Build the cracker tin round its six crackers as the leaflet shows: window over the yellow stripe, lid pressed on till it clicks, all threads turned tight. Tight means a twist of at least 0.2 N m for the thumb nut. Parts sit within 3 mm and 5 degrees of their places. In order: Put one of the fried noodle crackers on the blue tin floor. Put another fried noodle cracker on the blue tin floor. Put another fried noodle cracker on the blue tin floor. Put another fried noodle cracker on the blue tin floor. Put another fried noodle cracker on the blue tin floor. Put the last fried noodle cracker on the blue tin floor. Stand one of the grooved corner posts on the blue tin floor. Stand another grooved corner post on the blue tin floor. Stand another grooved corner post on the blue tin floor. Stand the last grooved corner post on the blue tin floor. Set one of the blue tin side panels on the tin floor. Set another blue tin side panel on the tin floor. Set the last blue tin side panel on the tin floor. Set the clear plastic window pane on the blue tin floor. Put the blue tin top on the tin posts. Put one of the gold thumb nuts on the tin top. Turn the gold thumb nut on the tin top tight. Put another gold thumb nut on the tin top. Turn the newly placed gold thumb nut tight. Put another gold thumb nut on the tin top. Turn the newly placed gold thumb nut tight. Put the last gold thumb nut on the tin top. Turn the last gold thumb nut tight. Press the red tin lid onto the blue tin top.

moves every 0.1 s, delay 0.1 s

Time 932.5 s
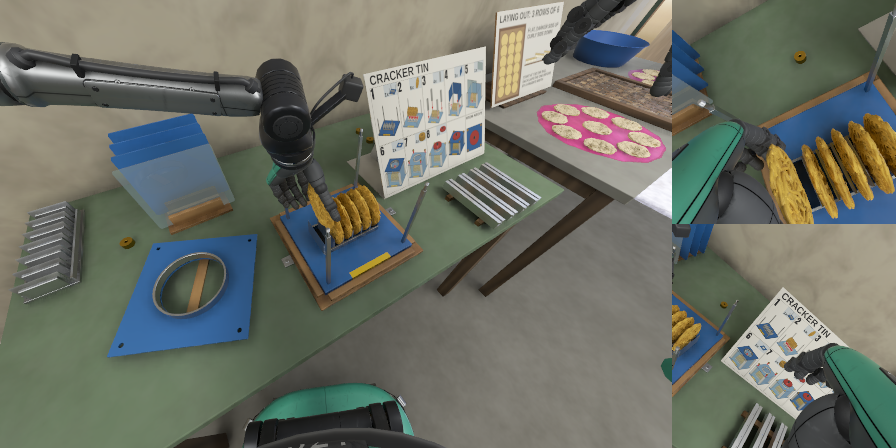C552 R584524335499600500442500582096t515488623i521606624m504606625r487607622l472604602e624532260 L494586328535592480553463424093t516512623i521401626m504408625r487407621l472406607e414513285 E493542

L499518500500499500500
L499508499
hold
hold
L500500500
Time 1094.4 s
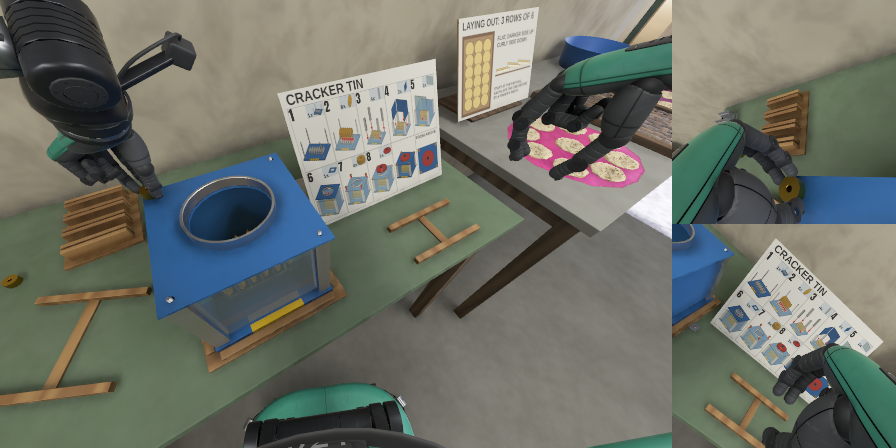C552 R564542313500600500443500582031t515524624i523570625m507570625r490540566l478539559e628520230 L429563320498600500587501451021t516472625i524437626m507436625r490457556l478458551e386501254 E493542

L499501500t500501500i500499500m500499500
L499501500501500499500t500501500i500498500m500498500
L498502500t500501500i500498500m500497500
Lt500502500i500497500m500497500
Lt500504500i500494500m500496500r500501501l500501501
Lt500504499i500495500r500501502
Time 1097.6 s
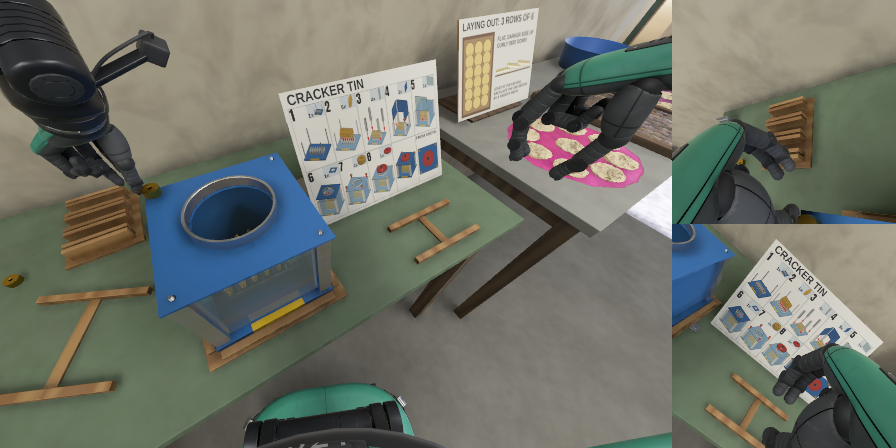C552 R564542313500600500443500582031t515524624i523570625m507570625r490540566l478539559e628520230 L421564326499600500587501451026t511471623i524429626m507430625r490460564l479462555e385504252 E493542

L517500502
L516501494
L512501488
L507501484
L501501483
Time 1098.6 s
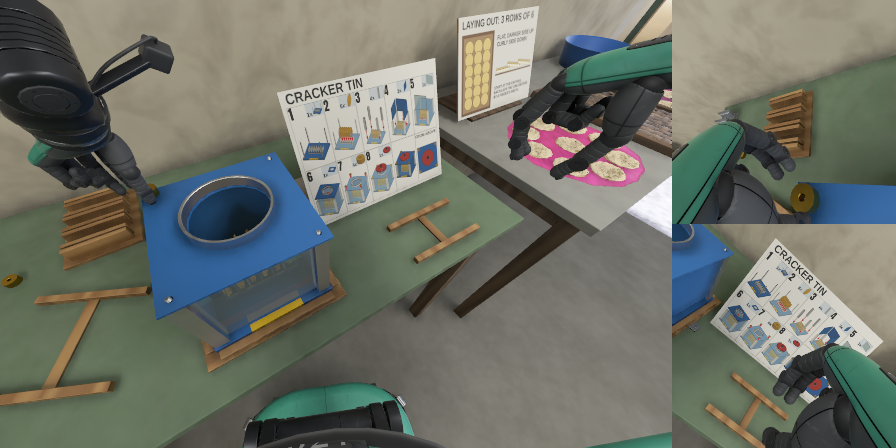C552 R564541312499600500443500582031t515524624i523570625m507570625r490540566l478539559e628520230 L423564319499600500587501451039t514483625i524429626m507430625r490460564l479462555e382505249 E493542

L489500510
L494500514e503496504
L500500515
L506499514
L511500512
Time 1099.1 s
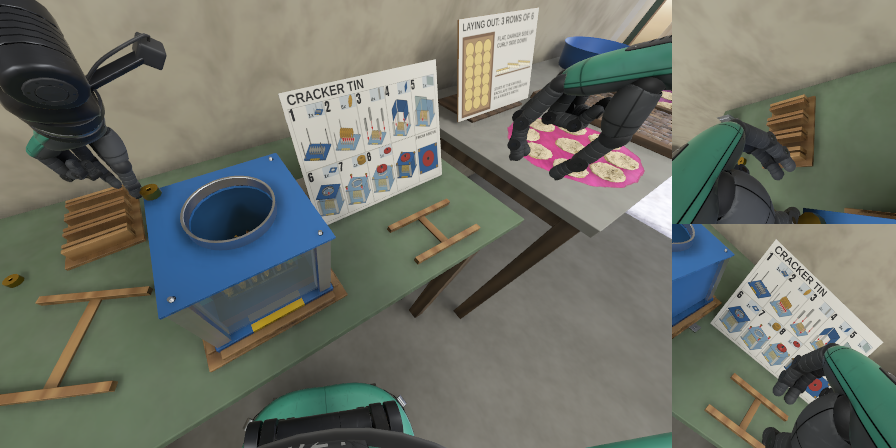C552 R564542313500600500443500582031t515524624i523570625m507570625r490540566l478539559e628520230 L421564325499600500587501451027t510472623i524429626m507430625r490460564l479462555e384504251 E493542

L515500508
L517501501
L516501494
L512501489
L506501485
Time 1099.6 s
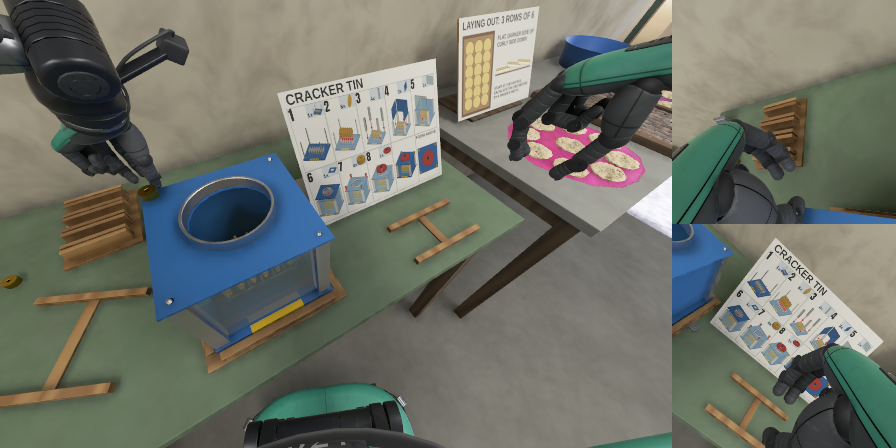C552 R564542312500600500443500582031t515524624i523570625m507570625r490540566l478539559e628520229 L426564325499600501587501451027t518471624i524429626m507430625r490460564l479462555e386503255 E493542

L501501483
L495501484
R499499499 L489500486
L485500491
L484501498e494503489
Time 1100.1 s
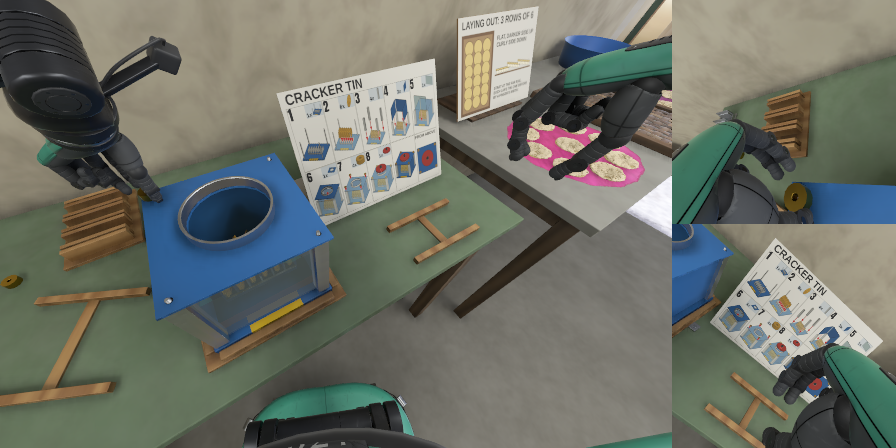C552 R564542313499600500443500582031t515524624i523570625m507570625r490540566l478539559e628520230 L424564319499600501587501451039t517484625i524429626m507430625r490460564l479462555e382505250 E493542

L486501505
L489500510
L494500513
L499500516
L505500515
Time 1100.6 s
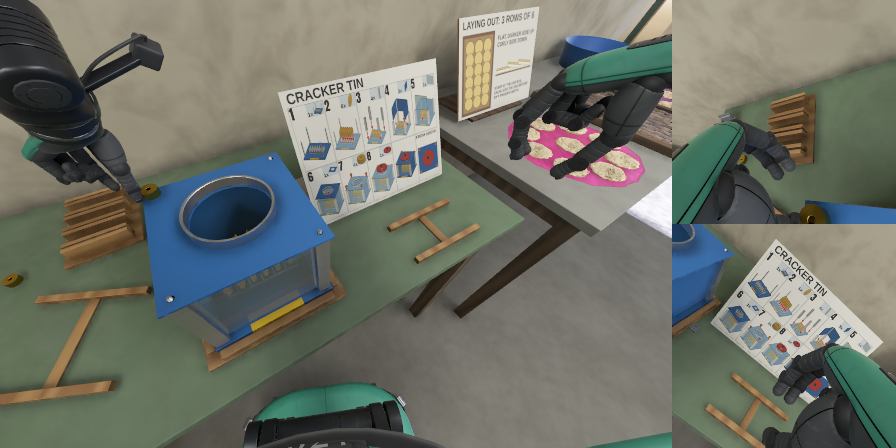C552 R564541313500600500443500582031t515524624i523570625m507570625r490540566l478539559e628520230 L420564324499600500587501451032t508477624i524429626m507430625r490460564l479462555e383505250 E493542

L511500513
L515500508
L517501502
L516501494
L513501488
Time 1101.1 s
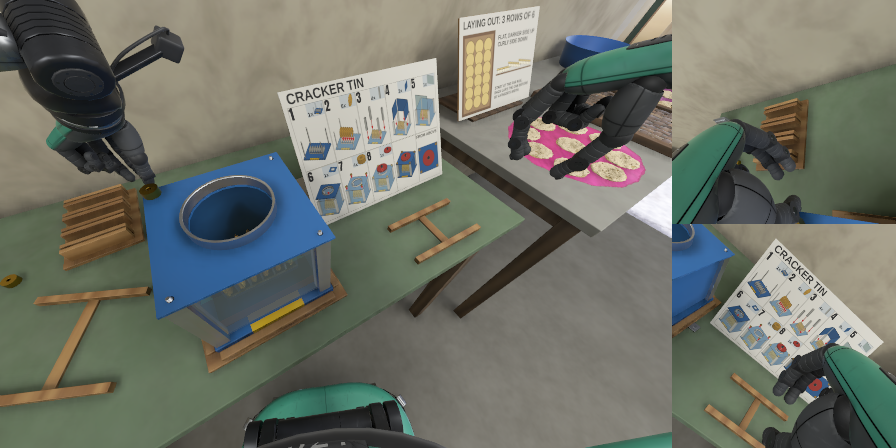C552 R564541312500600500443500582031t515524624i523570625m507570625r490540566l478539559e628520229 L426564326499600501587501451023t519468623i524429626m507430625r490460564l479462555e386503254 E493542

L507501484
L503501483e497498493
L503501486
L505500490
hold
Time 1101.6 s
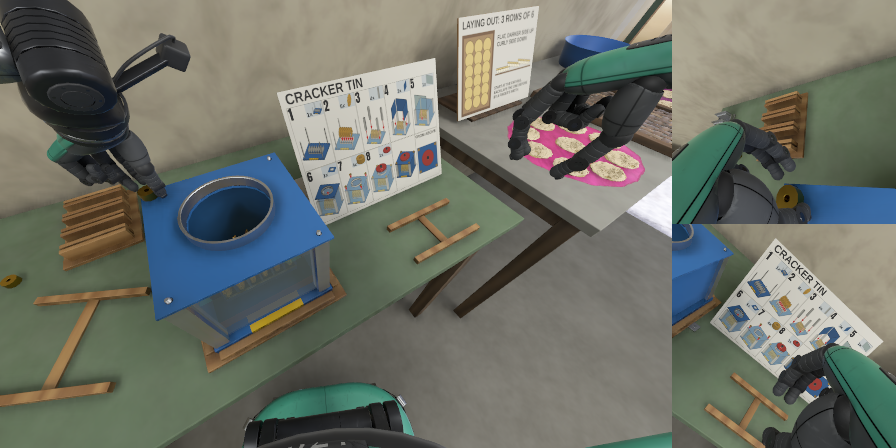C552 R564541313500600500443500582031t515524624i523570625m507570625r490540566l478539559e628520230 L429564320499600501587501451033t516477625i524429626m507430625r490460564l479462555e386502254 E493542

L502500498
hold
hold
L500500500
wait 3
L500501501
hold
hold
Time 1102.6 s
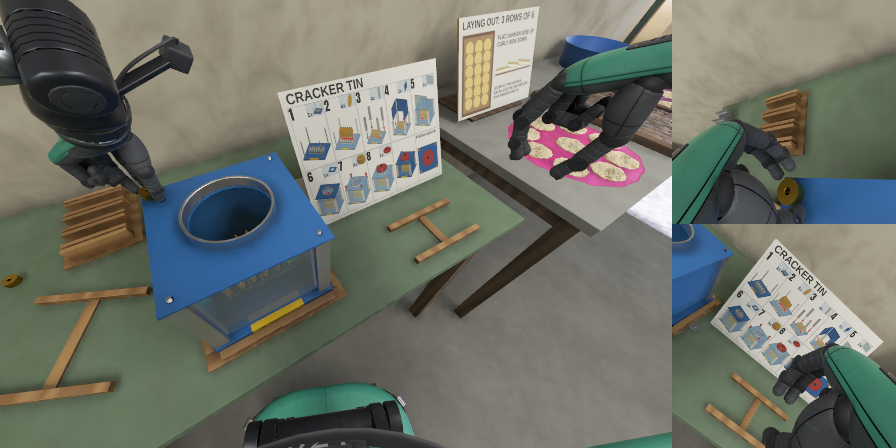C552 R564541313500600500443500582031t515524624i523570625m507570625r490540566l478539559e628520230 L429564320499600500587501451032t515477624i524429626m507430625r490460564l479462555e386502254 E493542

hold
L497501501
L493501501
L489501497
L487501493
L485501493
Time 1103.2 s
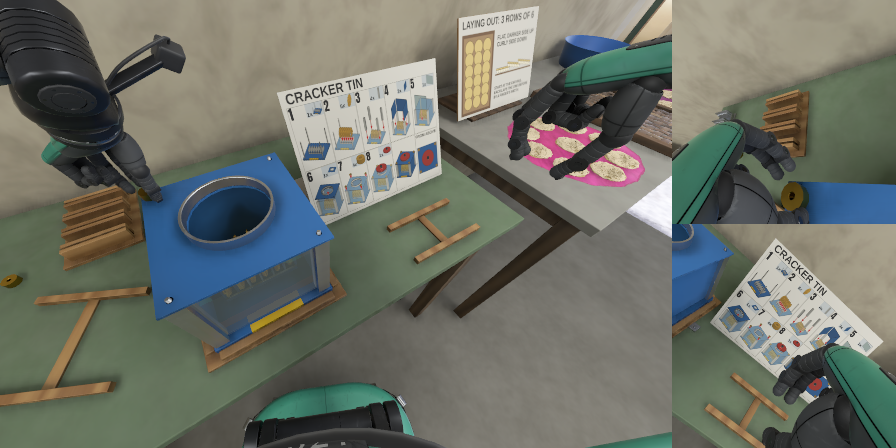C552 R564541312499600500443500582031t515524624i523570625m507570625r490540566l478539559e628520230 L425564319499600500587501451037t517482625i524429626m507430625r490460564l479462555e383503251 E493542

L483501498
L484501505
L487501511
L493501514
L499501517
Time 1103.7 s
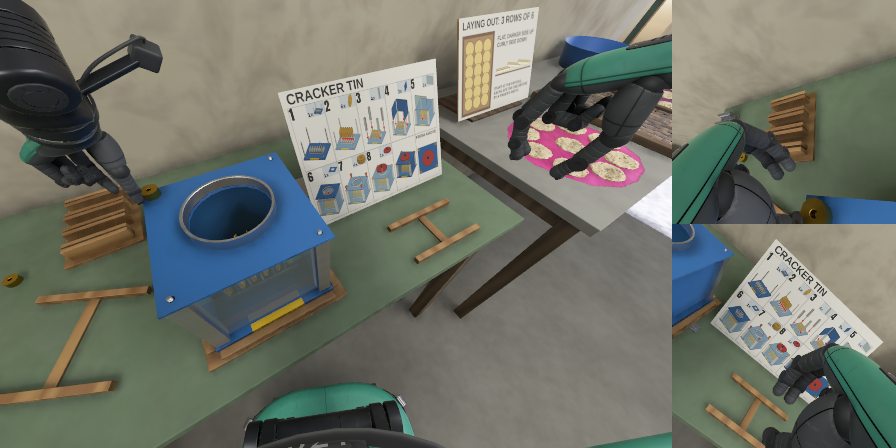C552 R564541313500600500443500582031t515524624i523570625m507570625r490540566l478539559e628520230 L420564322499600500587500451036t510481625i524429626m507430625r490460564l479462555e382506249 E493542

L506500516
L511500514e511491515
L515500508
L517500501
L516501494500499500500
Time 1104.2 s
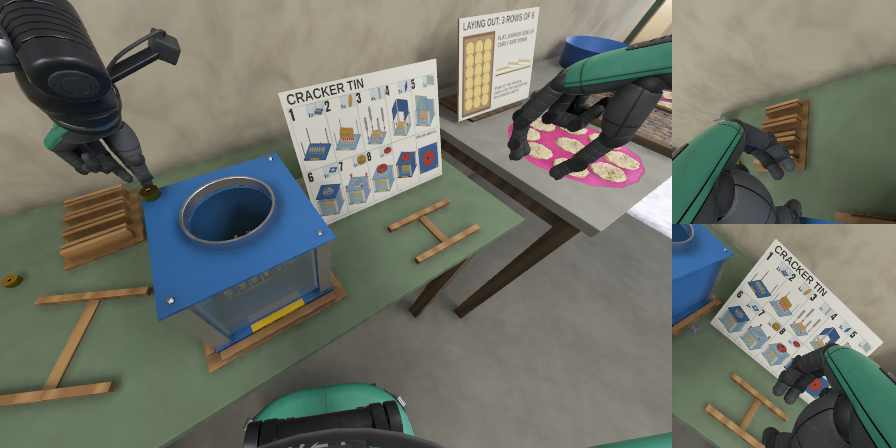C552 R564542313500600500443500582031t515524624i523570625m507570625r490540566l478539559e628520230 L424564327499600500587501451026t515471623i524429626m507430625r490460564l479462555e386503254 E493542

L513501488
L507501484
L501500482
L494500483
L488500485
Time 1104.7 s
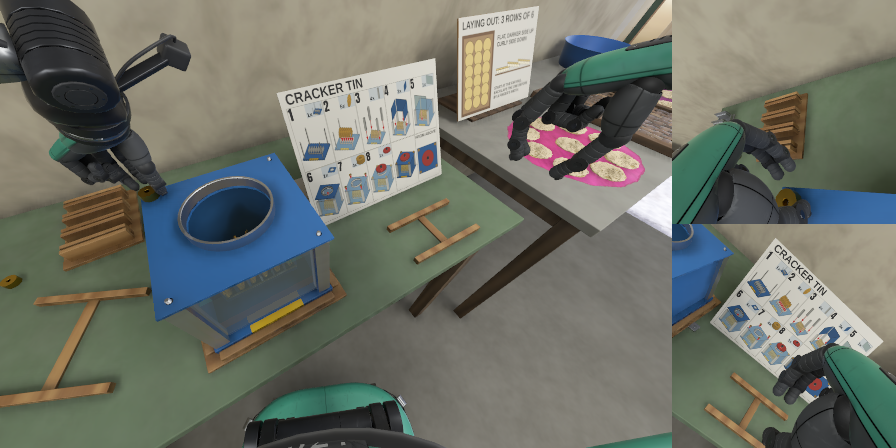C552 R564542313499600500443500582031t515524624i523570625m507570625r490540566l478539559e628520230 L426564320499600501588501452036t520480625i524429626m507430625r490460564l479462555e384503253 E493542

L484501491
L482501498
L484501505e497500493
L488501511e500499499
L494501514e503498505
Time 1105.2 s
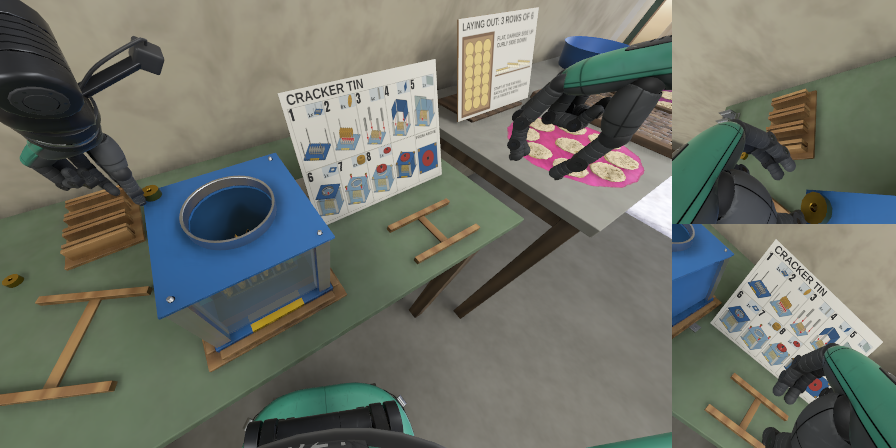C552 R564542313500600500443500582031t515524624i523570625m507570625r490540566l478539559e628520230 L420565320500600500587500452035t512480625i524429626m507430625r490460564l479462555e382505248 E493542

L500501516
L506500515
L511500514
L515500509
L518500502
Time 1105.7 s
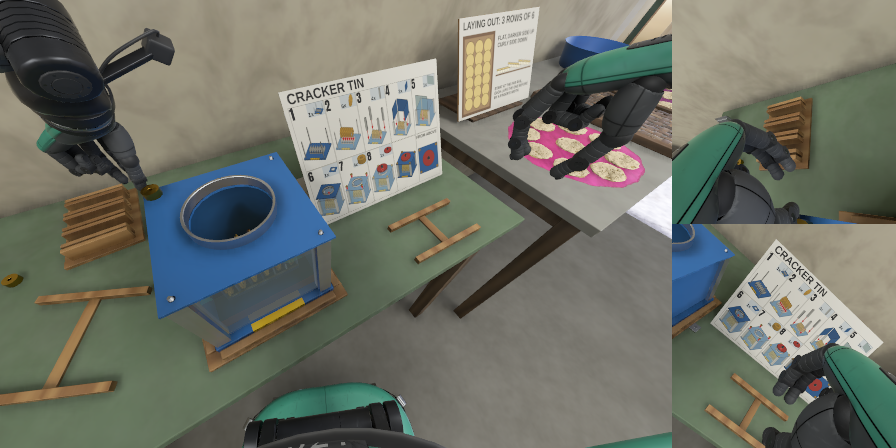C552 R564541312500600500443500582031t515524624i523570625m507570625r490540566l478539559e628520230 L423564327499600500587501452026t514470623i524429626m507430625r490460564l479462555e386503253 E493542

L516500494
L513500488
L507501484
L503501482
L502500485
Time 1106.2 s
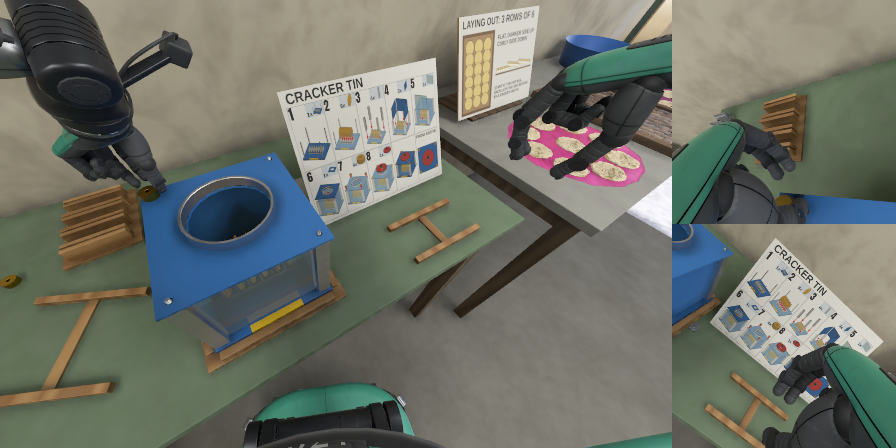C552 R564541312499600500443500582031t515524624i523570625m507570625r490540566l478539559e628520230 L427564321499600501588501452031t521476625i524429626m507430625r490460564l479462555e385503254 E493542

L504500489
hold
hold
hold
Lt499497500i500504500m500503500r500500502l500499505
L500500499500501500500t499495500i500506500m500505500
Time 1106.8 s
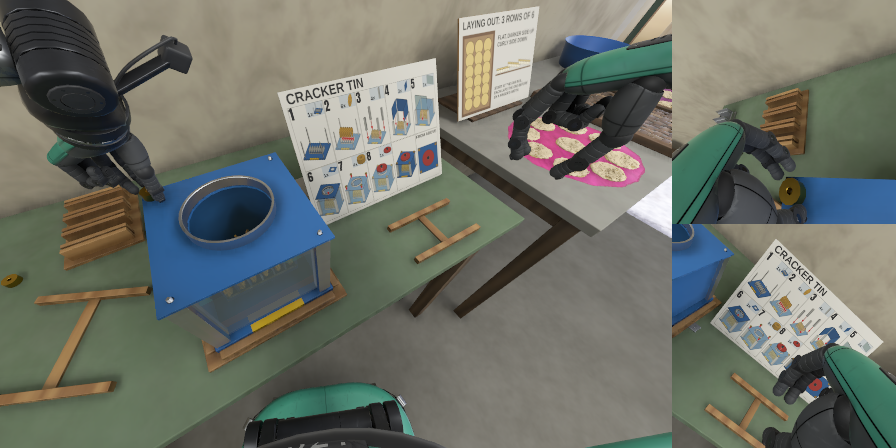C552 R564541312500600500443500582031t515524624i523570625m507570625r490540566l478539559e628520230 L429564320499600500588501452032t515477625i524430626m507430625r490460564l479462555e385503254 E493542

Lt500495500i500506500
L500501500500501500500t500494500i500506500m500505500e501496499
L500501500500502500500t500500499i500506500m500505500e501497499
L500501500500503501500i500506500m500505500
L499501500500507501500i500502500m500505500
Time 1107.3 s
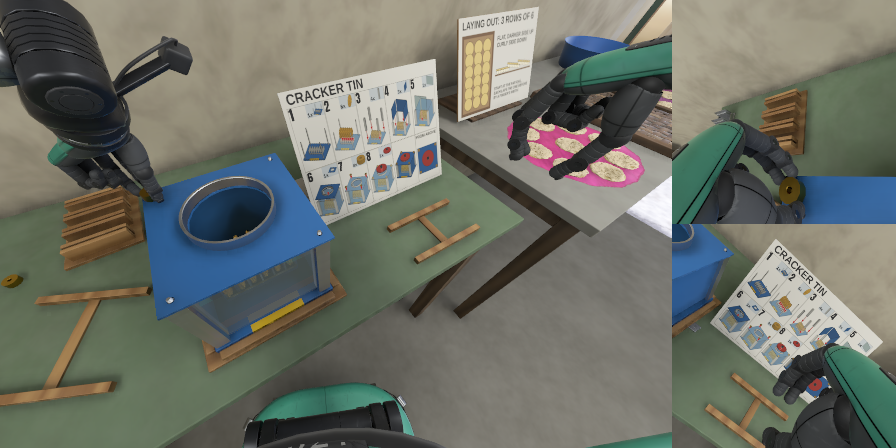C552 R564542313499600500443500582031t515524624i523570625m507570625r490540566l478539559e628520230 L429565320499600500586501450021t515474625i524438626m507437625r490460566l479461560e385502253 E493542

L500500500500514500500t500492499i499503499m500501499
L500500500500525499500t501482496i498507497m499504497r500500497l500500498
L501500500500536499500t501474493i498511496m499508496l501500497
L500500500501541500500t500475491i498512495m499510495r500500497e480522463
L500500501501542500500t498476492i498514495m500510496r500500497l501499497
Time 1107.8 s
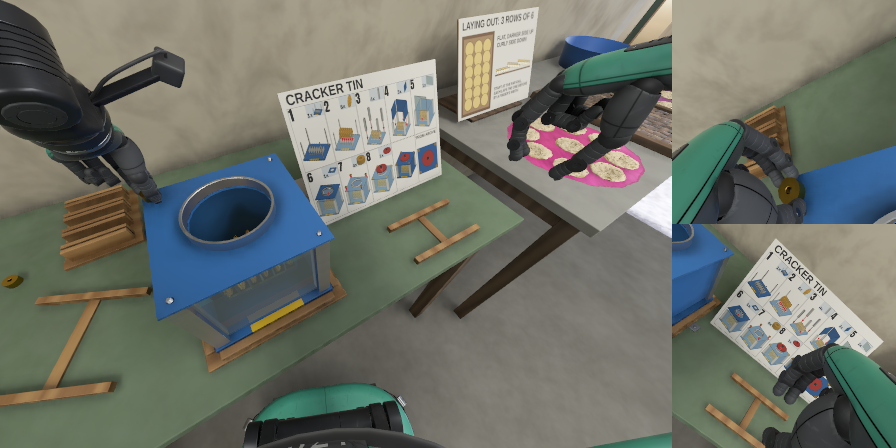C552 R564542313499600500443500582031t515524624i523570625m507570625r490540566l478539559e628520230 L429565320500600499560500420017t519471624i524439626m506439625r490460564l479461557e378509242 E493542

L500500501501540500500t495477492r500500497
L500500501500535500500t492477492i498516494m500508497r500500497l500500498
L501500500500522500500t489477492i498517494r500500497l500500498
L501500501501510499500m500505498l500499498
L502500501t489476491i498518494m501503498r500499497l500499498
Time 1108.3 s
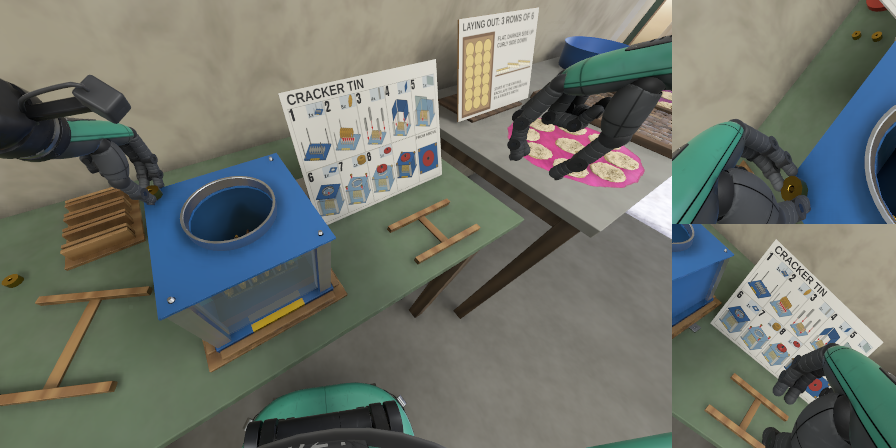C552 R564541313500600500443500582031t515524624i523570625m507570625r490540566l478539559e628520230 L429565320499600500512500401018t522471624i523435627m505443624r490460559l479460554e374518232 E493542

hold
Lt488476491i498520493l500499498
Lt494488497i499511497m500502499l500500499
L502499501499501500500t501500500i500501500m500501500r500501501l500500501
Lt502501500i500499500m499500500
